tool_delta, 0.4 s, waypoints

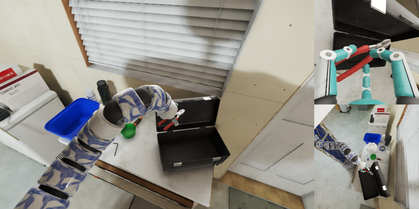R 79 524 468, 32 85 41, 95 -26 -19, 41, tips 0 -33 147, 14 8 142, -32 17 147. Camera 864, 0 69 73, 100 0 0

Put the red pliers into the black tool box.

R403540644497488515485t501514496i500500500m516485493
